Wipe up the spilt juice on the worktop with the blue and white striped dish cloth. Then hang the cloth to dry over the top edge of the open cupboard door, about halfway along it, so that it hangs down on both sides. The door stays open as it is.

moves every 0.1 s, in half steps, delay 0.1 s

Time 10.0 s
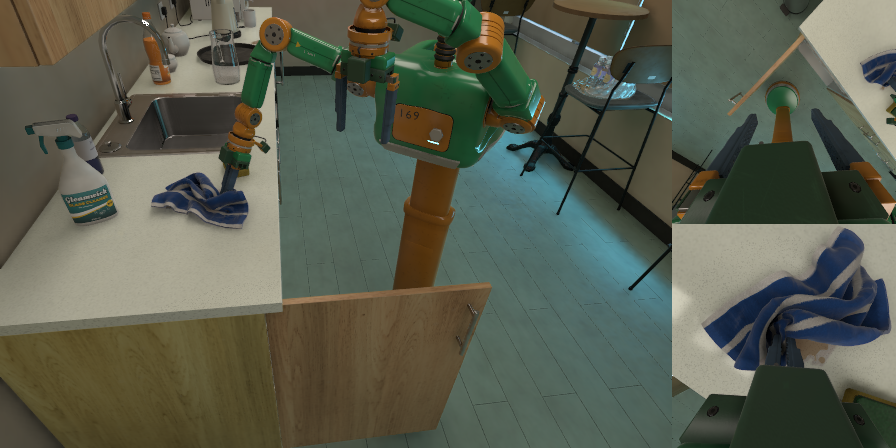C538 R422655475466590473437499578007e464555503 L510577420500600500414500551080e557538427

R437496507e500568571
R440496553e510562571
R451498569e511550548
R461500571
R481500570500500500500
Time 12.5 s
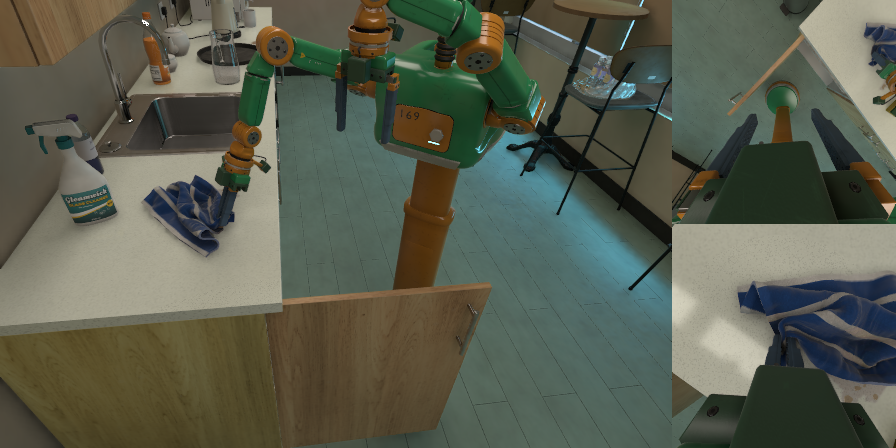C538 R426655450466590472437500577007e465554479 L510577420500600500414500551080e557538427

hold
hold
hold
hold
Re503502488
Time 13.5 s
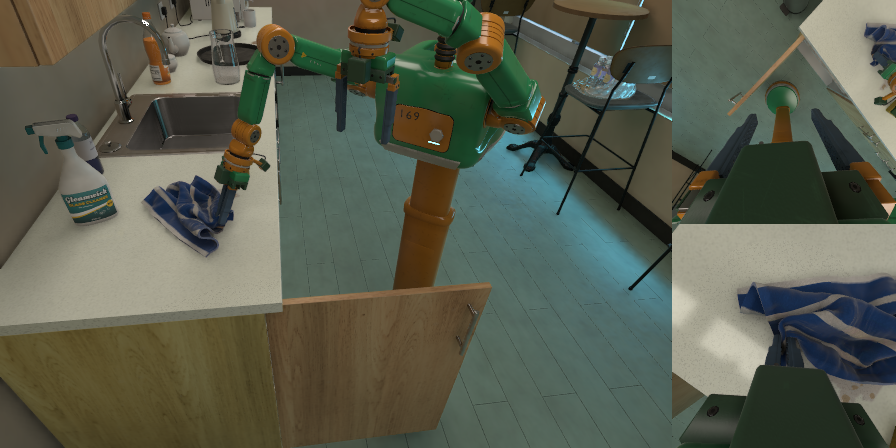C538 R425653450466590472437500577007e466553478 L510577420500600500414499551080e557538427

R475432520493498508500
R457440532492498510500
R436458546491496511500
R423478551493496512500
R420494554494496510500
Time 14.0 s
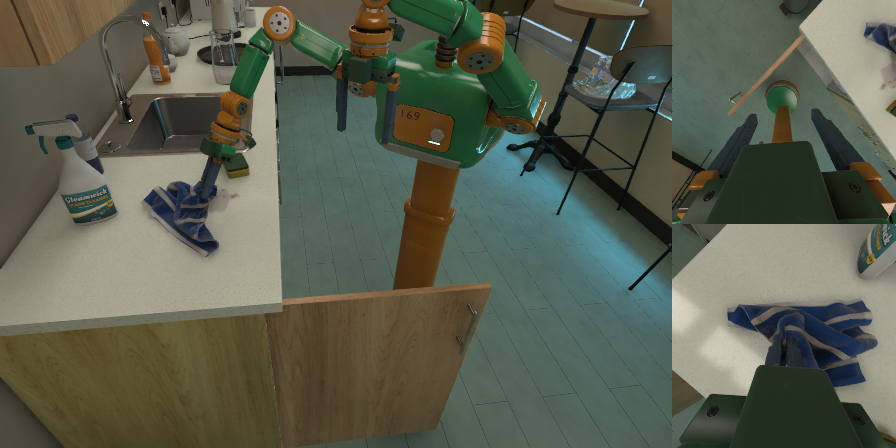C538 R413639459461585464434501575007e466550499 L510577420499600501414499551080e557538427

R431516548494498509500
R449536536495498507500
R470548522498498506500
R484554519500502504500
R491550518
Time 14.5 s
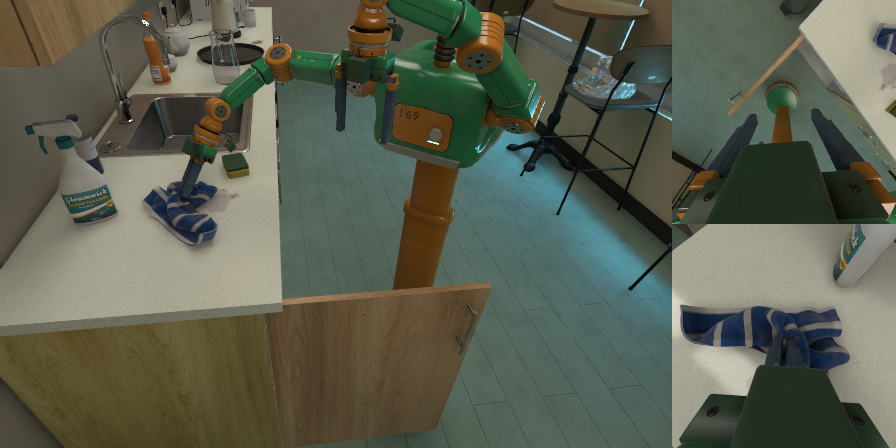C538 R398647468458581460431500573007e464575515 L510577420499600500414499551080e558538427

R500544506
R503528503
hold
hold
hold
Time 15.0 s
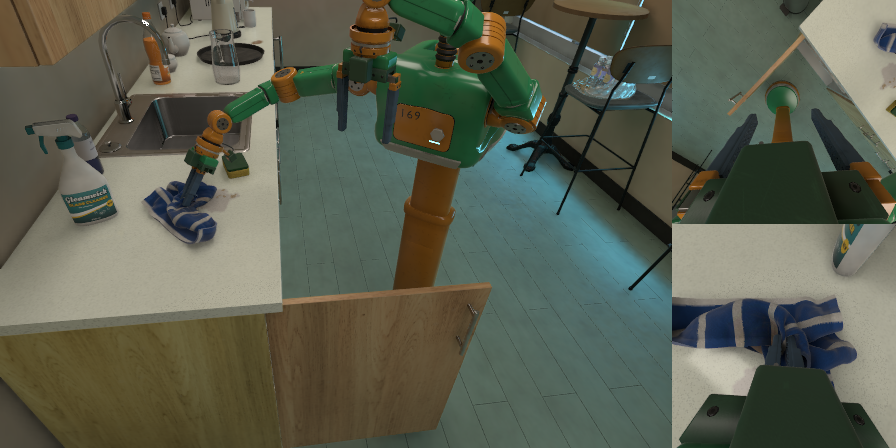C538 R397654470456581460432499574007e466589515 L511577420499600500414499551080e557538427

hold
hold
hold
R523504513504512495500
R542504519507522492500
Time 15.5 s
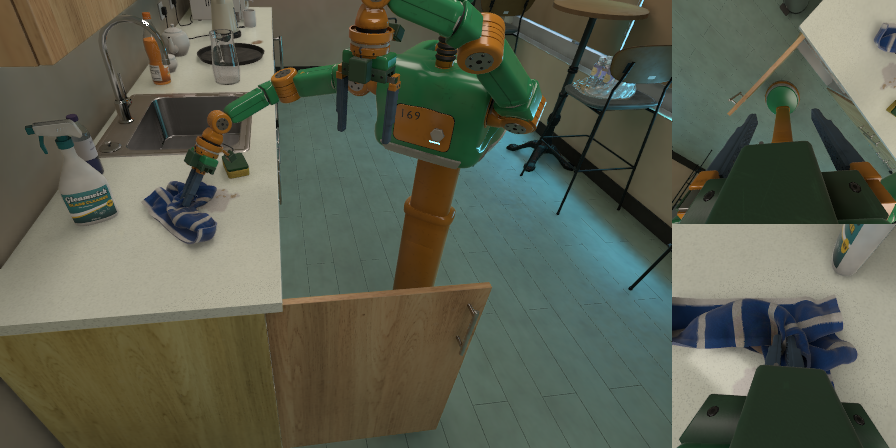C538 R398655470456581461433500575007e466589515 L511577420500600500414499551080e557538427

R558506517509524489500
R571508518509526484500
R580506521509528482500
R582506526509532482500
R579506534507534481500
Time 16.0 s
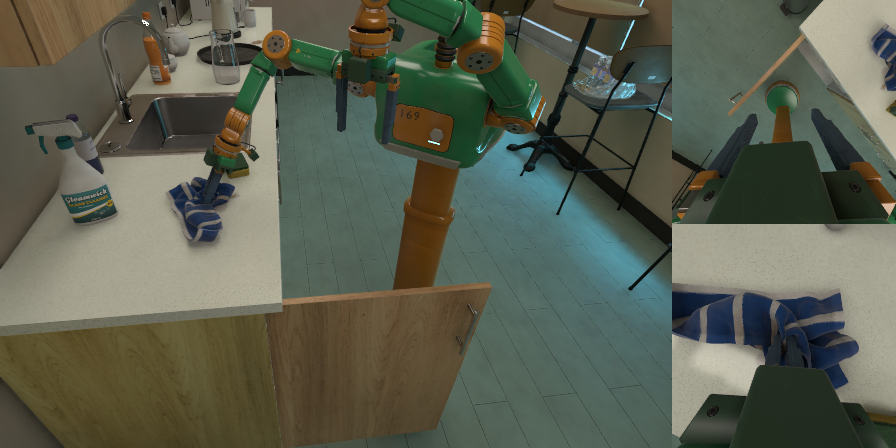C538 R413655474457588477452500588007e463566512 L510577420500600500414499551080e557538427

R573506544507534481500
R553508556507532483500
R524508564507526483500
R491508561505518487500
R458508552
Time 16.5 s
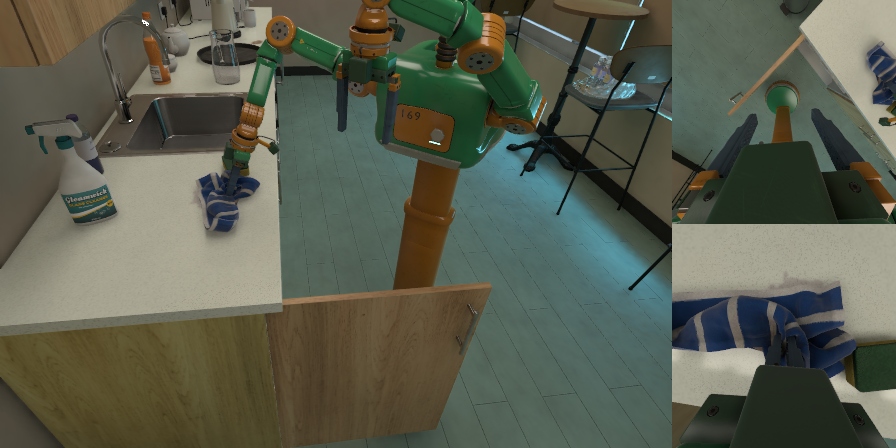C538 R424655486466594491477501597007e466558512 L511577420499600500414499551080e557538427

R437506528
R429506495
R434506471500500500500
R445502469499500502500
R455502478499502504500e514634512 Le502500501
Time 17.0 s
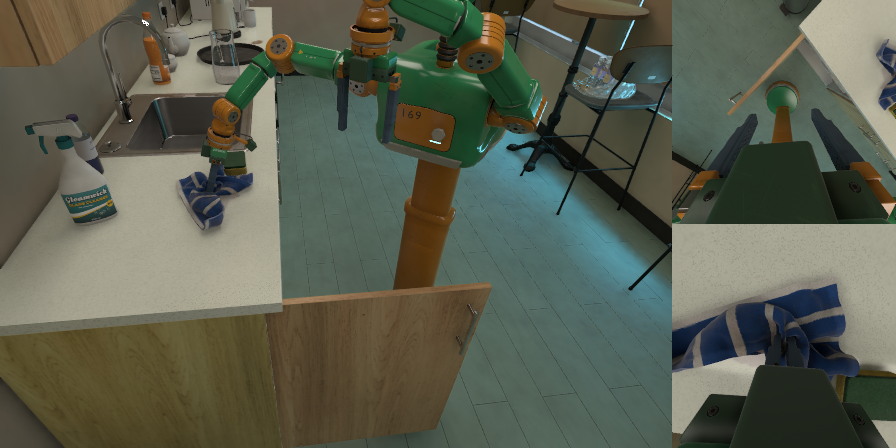C538 R408655487467594493478500598007e464569514 L511577420499600500414499551080e557538427

R471504471499502502500e514622493
R508508454e505568476
R537502450
R557502454
R566504453499498497500
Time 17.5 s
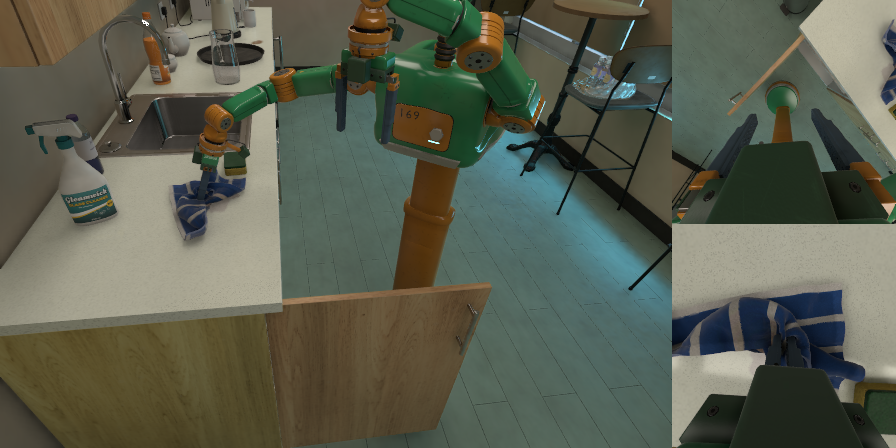C538 R408655477465594494479499598007e466589514 L510577420500600500414499551080e557538427

R562502443499494497500
R555502432499490497500
R551502426499490497500
R550502423499490497500
R550502423499490497500
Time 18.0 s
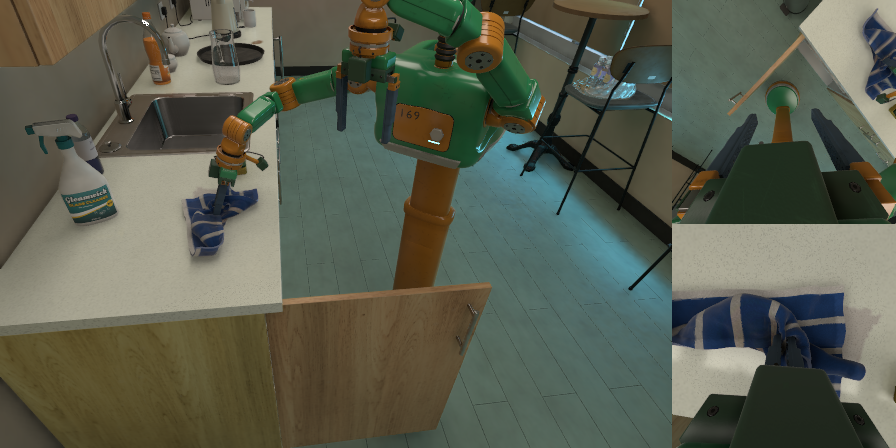C538 R422655460466594491473499596007e466593511 L510577420500600500414500551080e557538427

R548502429498490499500
R540502443498492499500
R529502460498494499500
R516502481
R509502495
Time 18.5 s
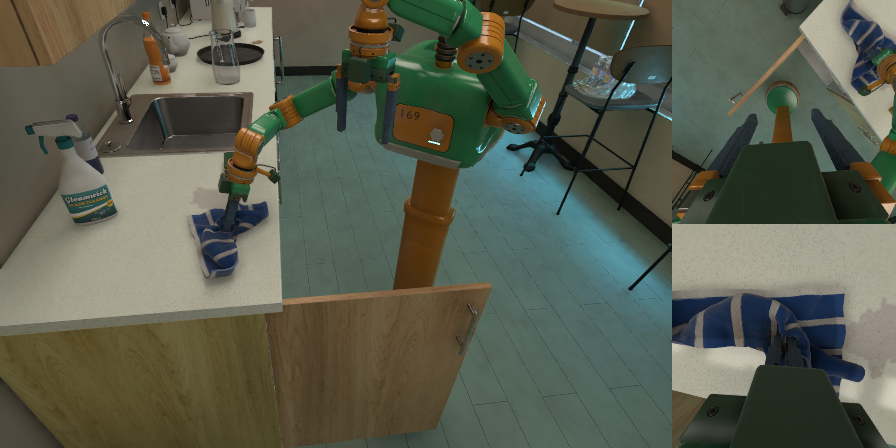C538 R431656445467594489467500594007e467601500 L510577420500600500414499551080e557538427

hold
R504502500501498498500
hold
hold
hold
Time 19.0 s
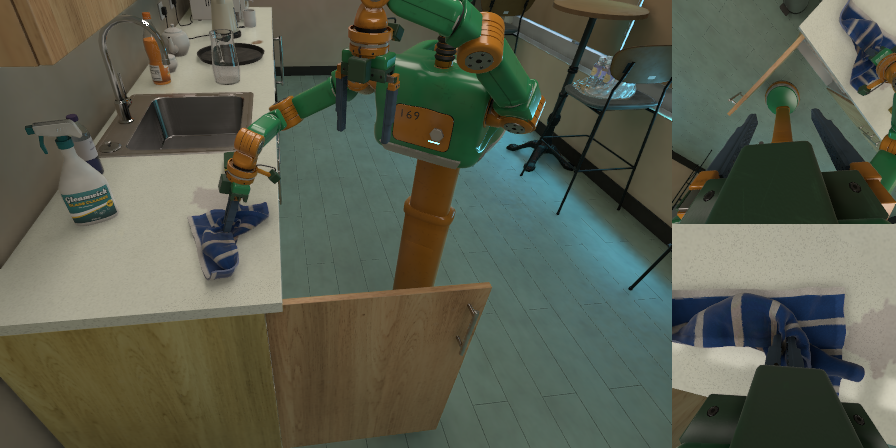C538 R431655444467594489466500594007e467601499 L510577420500600500414499551080e557538427

hold
hold
hold
R508484497500496500500
R513462490497490503500
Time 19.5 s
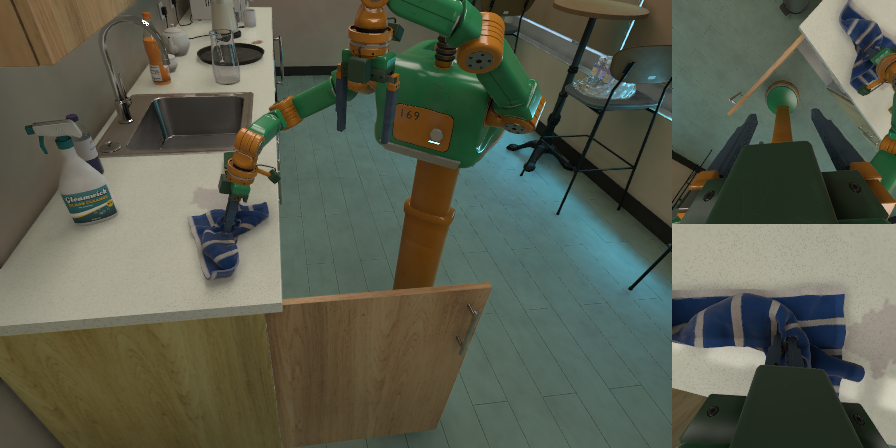C538 R431655444467594489466500594007e467601499 L510577420500600500414499551080e557538427

R517438483496486505500
R521418480496482505500
R523408479495478507500
R524404477495478507500
R525404476495478507500
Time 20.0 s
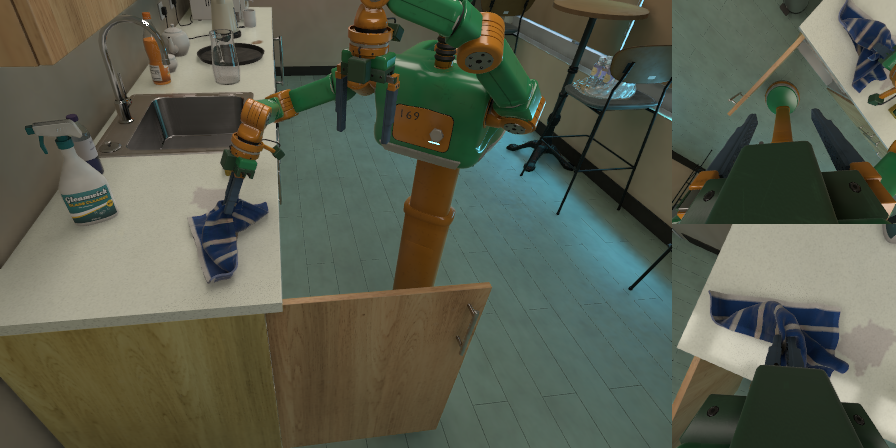C538 R436635438465591480452501588007e464596499 L510577420500600500414499551080e557537427

R524404473495478507500e486468475
R524404473494476509500e485454479
R526402474493476508500e486446481
R526402474493476506500e489444480
R525402476495478507500e492444477
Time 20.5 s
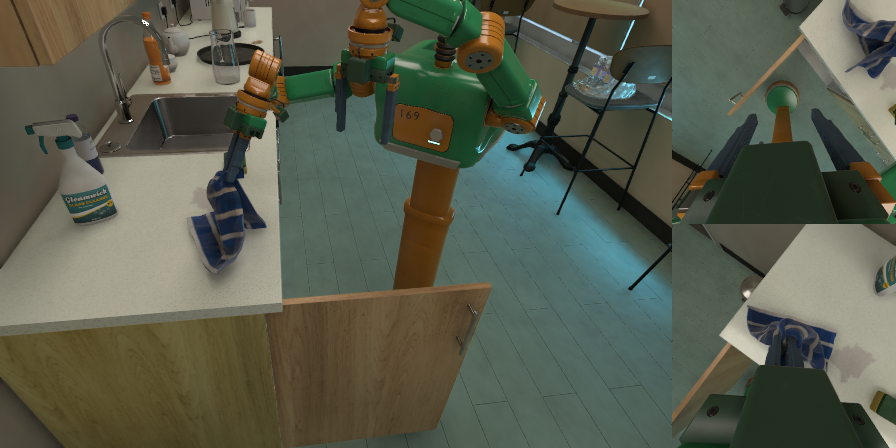C538 R441609431464588468436502576007e461586492 L510577420500600500414500551080e558537427

R526402474494478509500e494440476
R528404474494476509500e503438477
R525408476493478506500e505438483
R524416477493480506500e508442486
R519436484495484507500e508456490
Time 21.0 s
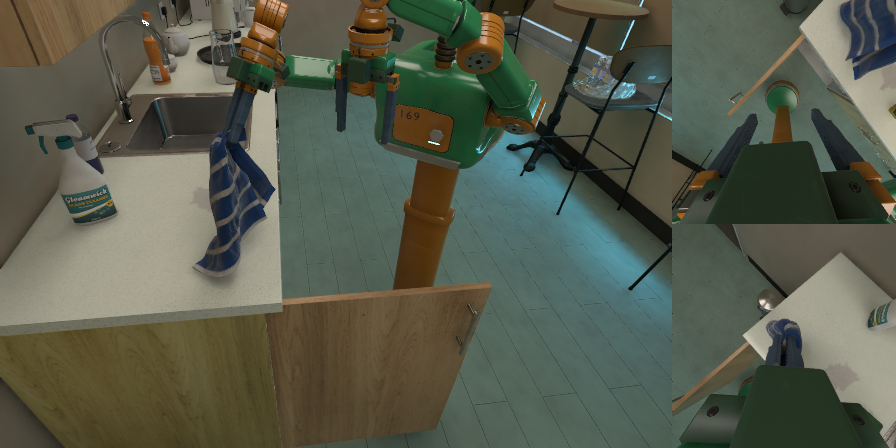C538 R447583423466584457422501562007e460569485 L510577420500600500414500551080e557538427

R513456490496490505500e507468499
R509476495497494501500
hold
hold
hold
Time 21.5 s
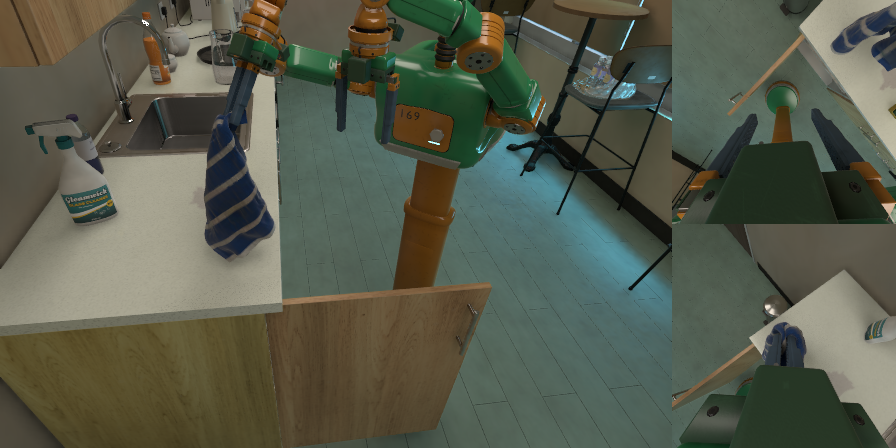C538 R449575421468582453418500557007e462561484 L510577420500600500414500551080e557538427

hold
hold
hold
R506500500
hold
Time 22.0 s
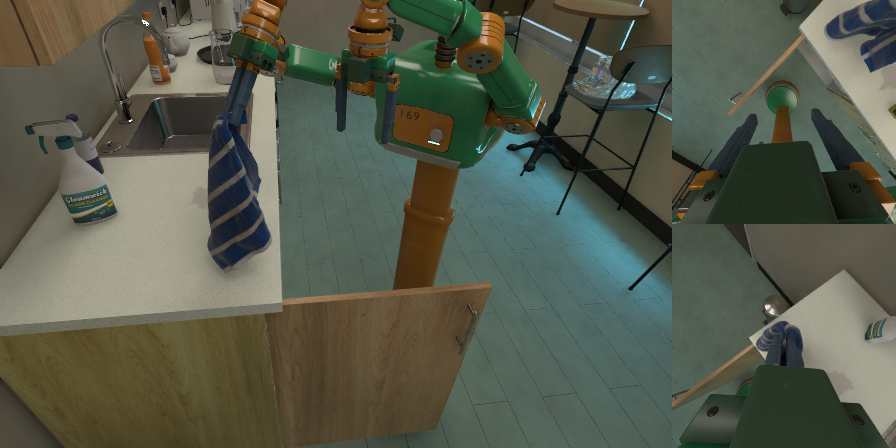C538 R449575421468582453418500557007e462561484 L510577420500600500414499551080e557538427

R504500501
hold
hold
hold
hold
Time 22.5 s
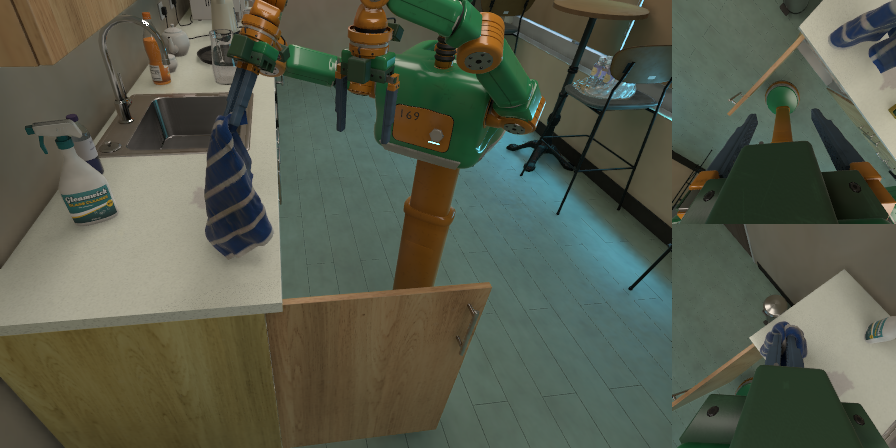C538 R449575421468582453418500557007e462561484 L510577420500600500414499551080e557538427

hold
hold
hold
hold
hold
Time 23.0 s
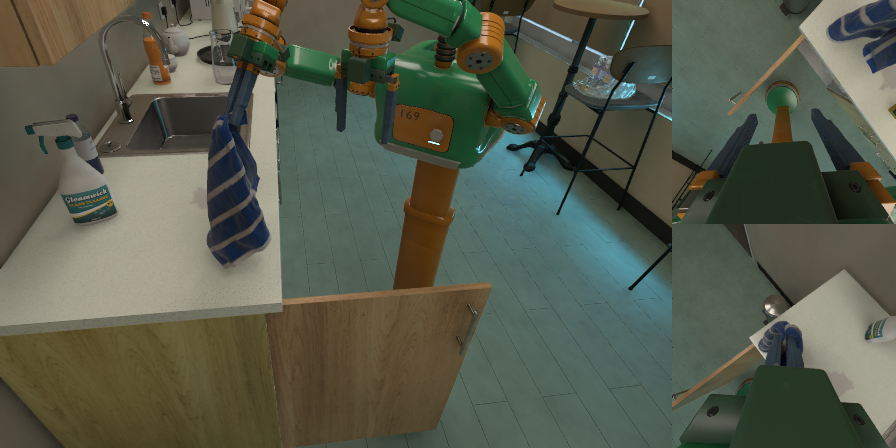C538 R449575421468582453418500557007e462561484 L510577420500600500414499551080e557538427

hold
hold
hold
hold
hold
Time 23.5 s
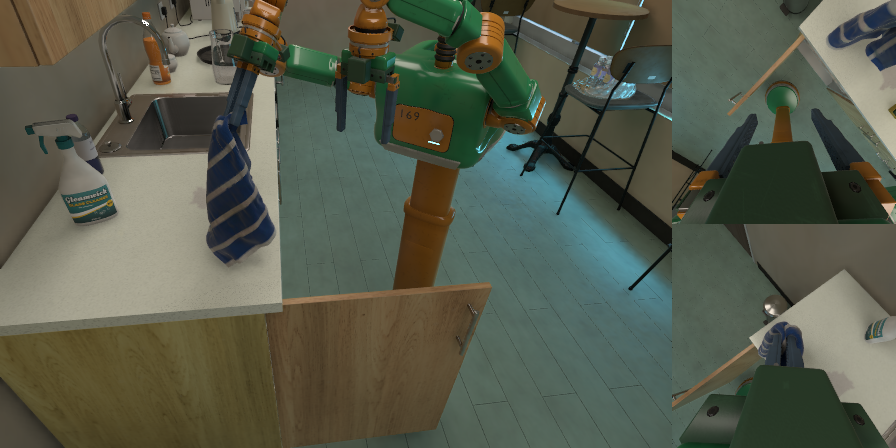C538 R449575421468582453418500557007e462561484 L510577420500600500414499551080e557538427

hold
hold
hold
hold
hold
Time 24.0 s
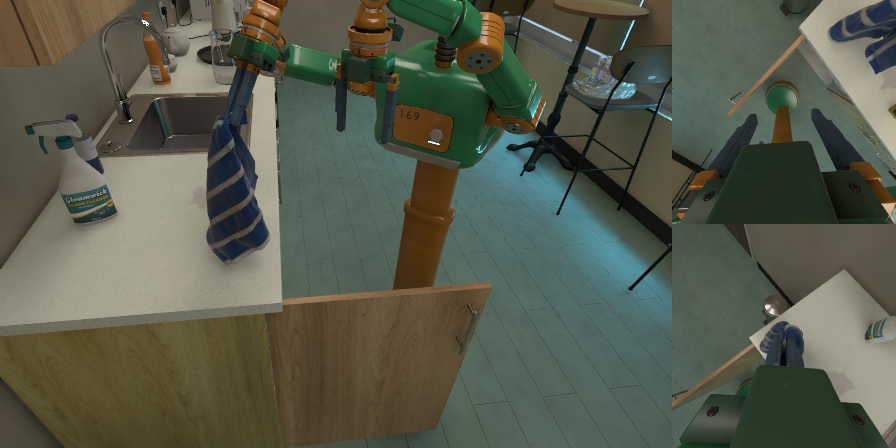C538 R449575421468582453418500557007e462561484 L510577420500600500414499551080e557538427

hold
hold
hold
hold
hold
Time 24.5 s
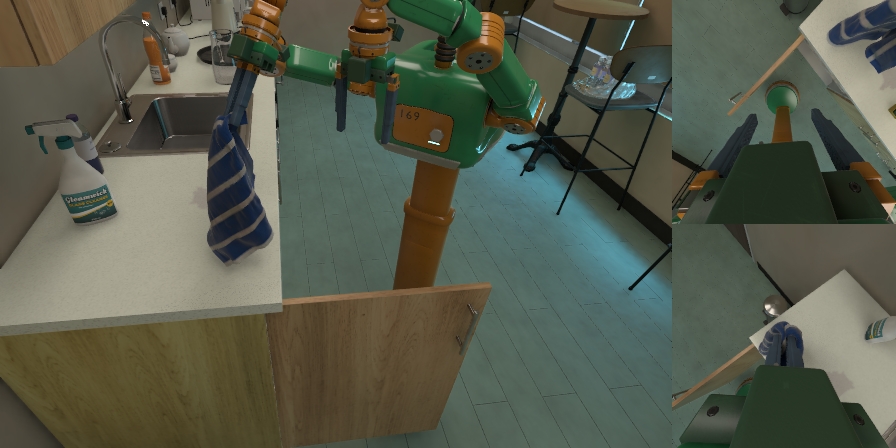C538 R449575421468582453418500557007e462561484 L510577420500600500414499551080e557538427

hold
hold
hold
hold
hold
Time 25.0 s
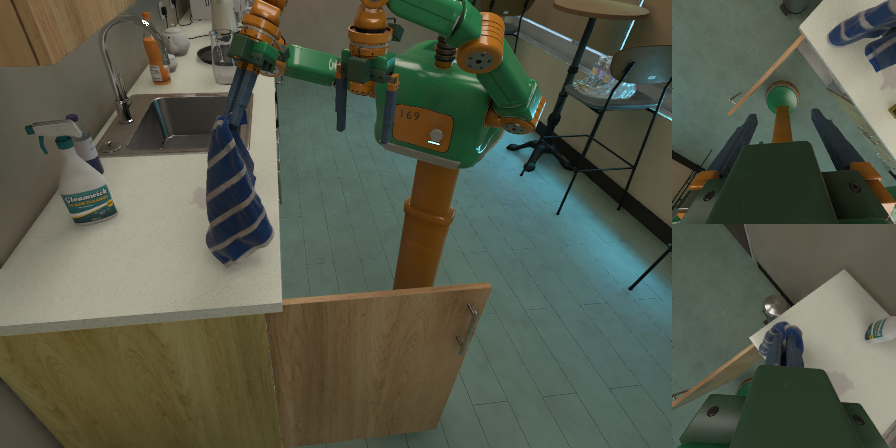C538 R449575421468582453418500557007e462561484 L510577420500600500414499551080e557538427

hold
R527498502499494502500 L516504483494500504500
R553500502499488502500e501490509 L528506462489498506500
R584500501500480500500e503480514 L546508439483498510500
R605500501502476501500e506472511 L557512424475498514500
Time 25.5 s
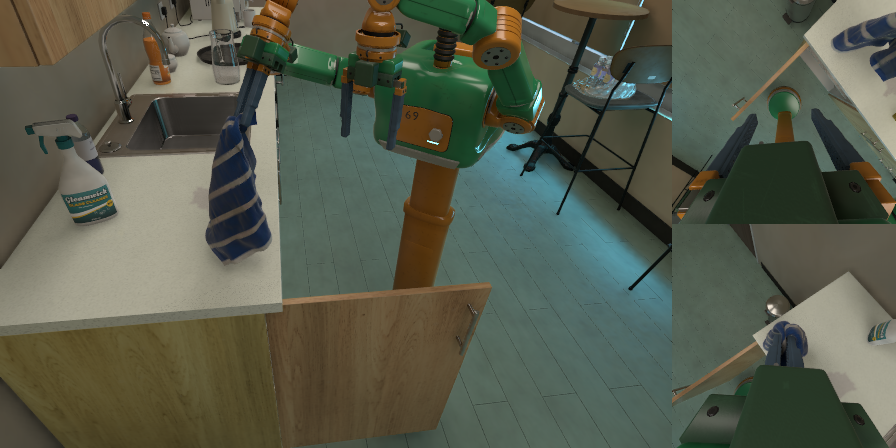C538 R456575421469581451415500553007e462560485 L513578414497600495414500550080e563535423

R615502503503474499500e511468504 L562514415473498513500
R617504504501472496500e511474494 L558512414473498513500
R614504505501472498500e513476479 L557512413473498513500
R614502505501470498500 L555512410471498512500
R615502503501470498500 L557512411471498512500
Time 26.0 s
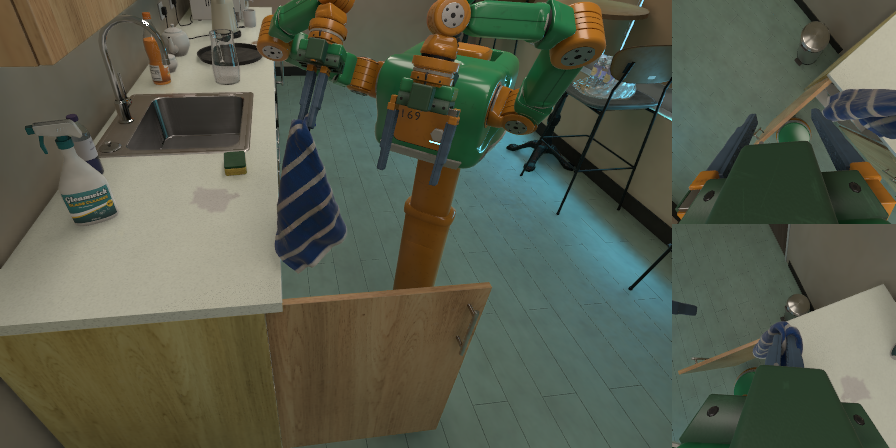C538 R487575422481581445405499531007e465552484 L529582390483594470413500549080e587531414

R618502502501472498500 L557512411471498514500
R619504498501472498500 L560510410471496514500e574540476
R617508489499472497500 L560508410471496512500e571552474
R604514466493472497500 L557508411471496512500e567556479
R588522441488472497500 L557508411471496514500
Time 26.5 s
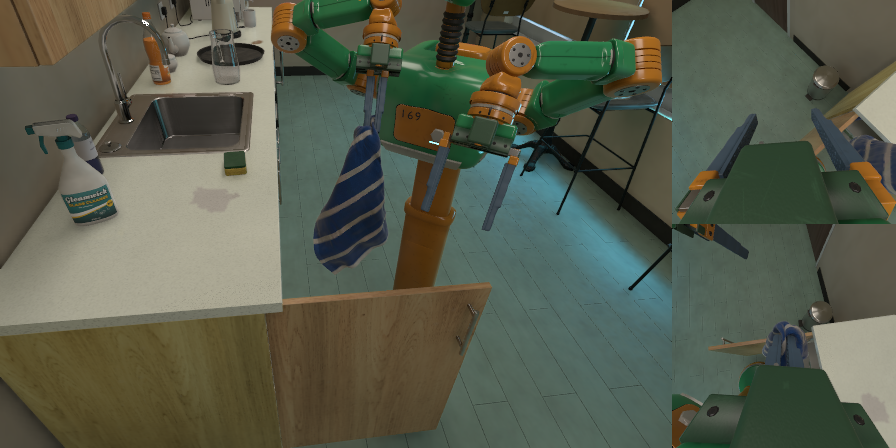C538 R517577420495581441400499507007e474544471 L544585365472580447412500547080e609540408

R563528419484476496500 L555508410471496514500
R538530405480482496500 L555506410471496512500e552568495
R523532399478486496500 L555506412471496512500e547566502
R517540403478486496500 L557506411471494514500
R512560427486488498500 L554504418471496512500
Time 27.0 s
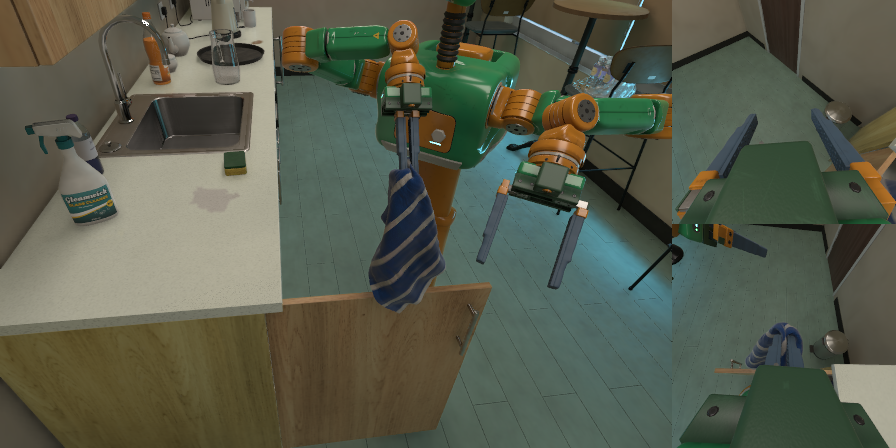C538 R530586395507571430400500491007e480550457 L560588340463560429411499545080e626557406

R507582455494492500500 L553504427474496511500
R503598486503496499500 L542502444480496507500
R497606512511498500500 L531502461485496505500
R494608526514500502500 L516500481
R494604536518500503500
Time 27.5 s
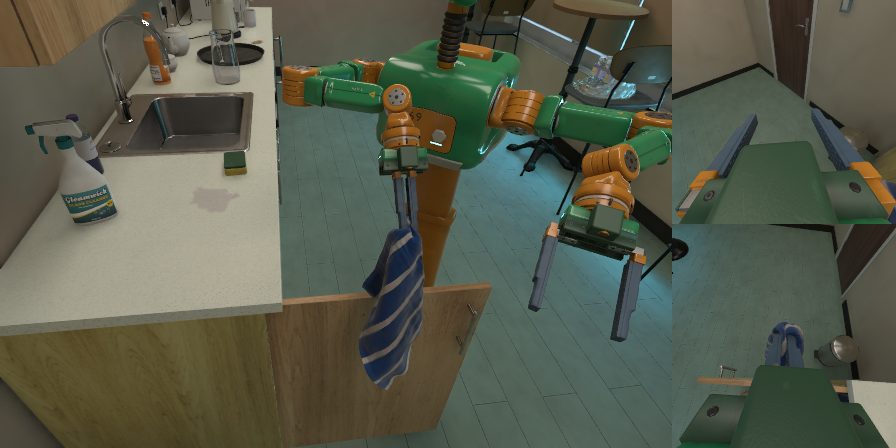C538 R531611388510572432401500486007e480566451 L571590324460543419410499544080e632567409

R491582559526500504500
R487558581533498505500
R484538593536498506500e489488511
R484528599538500507500
R485532597538500507500
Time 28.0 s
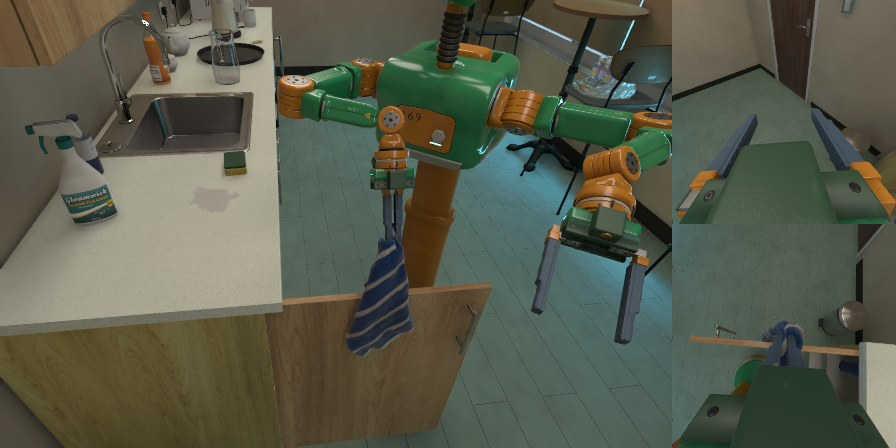C538 R528629407507588454401500486007e477572452 L571590324461543418410500543080e632567409

R485542591538500507500
R487556585538500507500
R488566579535500505500
R489574565525500503500
R492578553514500502500 L499498504
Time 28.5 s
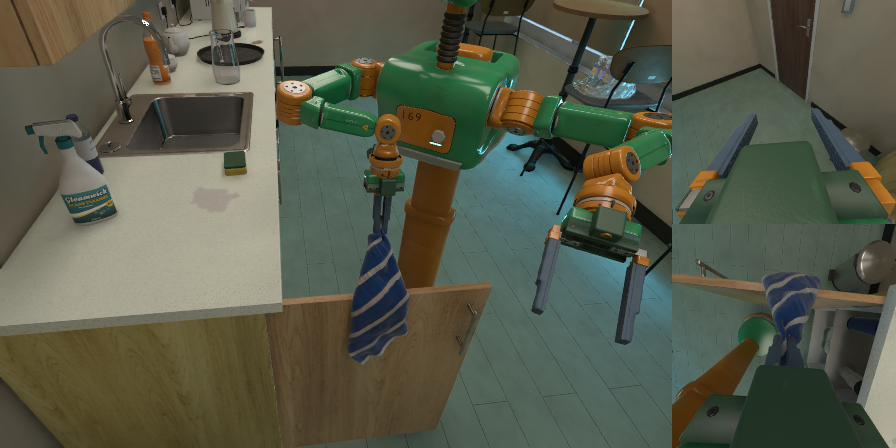C538 R525644429502599484401500486007e476576453 L571590324461543418410500543080e631567408

R493580538504500501500
R497582525494500500500
R498582510486500497500
R500580500480502496500
R501578492474502496500
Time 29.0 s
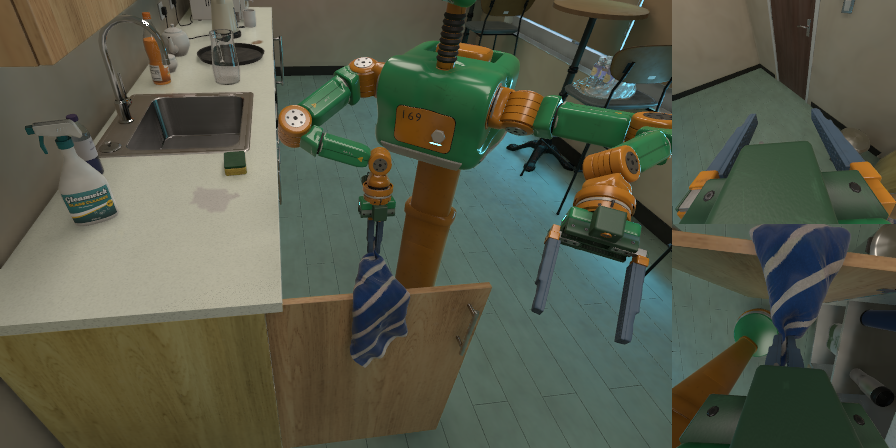C538 R524667436503598481401500486007e475591457 L571590324461543418410500543080e631567408

R502572484472500495500e508550529
R503568475475498497500
R505562467480500496500
R505554461486500497500
R505548457490500498500
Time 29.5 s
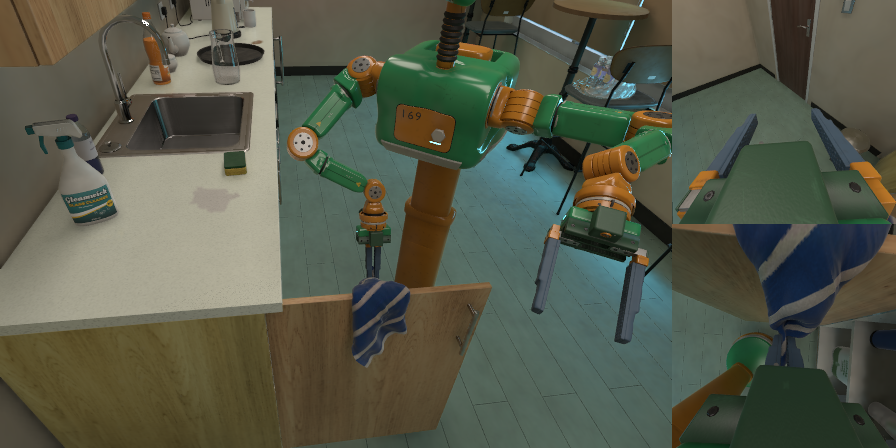C538 R525687430505592461401500486007e479605464 L571590324461543418410500543080e631567408

R505544455
R505540455
R505534461
R504526469
R501514481
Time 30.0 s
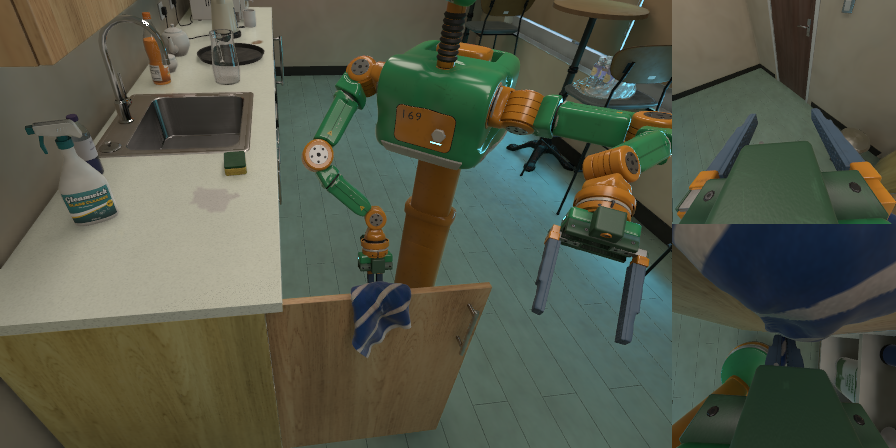C538 R527699419505591458401499486007e488611462 L571590324461543418410500543080e631567408

R500502494e506496490
hold
hold
hold
hold
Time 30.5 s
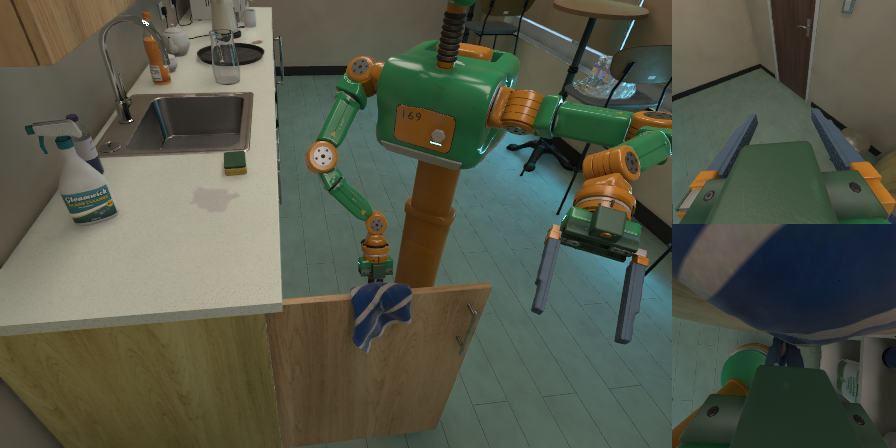C538 R527700418506591458401500486007e490611460 L571590324461543418410500543080e631567408

R497500501
R495500502 L498498506
R495500502
hold
hold
